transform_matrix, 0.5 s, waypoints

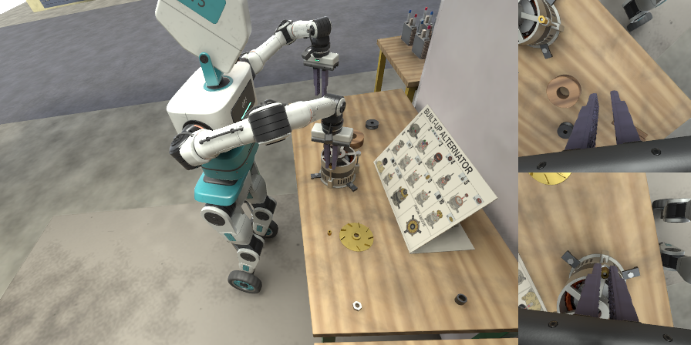R 442 -7 133, 0 0 -100, -99 15 0, 12. L 360 300 246, 0 0 -100, -93 36 0, 20. Base. Camera 521 -756 887, -32 63 -71, 94 29 -16
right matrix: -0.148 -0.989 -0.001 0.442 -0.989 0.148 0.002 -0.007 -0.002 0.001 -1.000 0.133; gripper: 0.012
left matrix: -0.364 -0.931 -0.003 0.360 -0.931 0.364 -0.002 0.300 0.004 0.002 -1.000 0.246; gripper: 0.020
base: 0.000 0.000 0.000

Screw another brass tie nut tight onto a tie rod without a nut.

right matrix: -0.030 -1.000 -0.002 0.442 -1.000 0.030 0.002 -0.008 -0.002 0.002 -1.000 0.133; gripper: 0.027
left matrix: -0.367 -0.930 -0.004 0.360 -0.930 0.367 0.000 0.299 0.002 0.004 -1.000 0.246
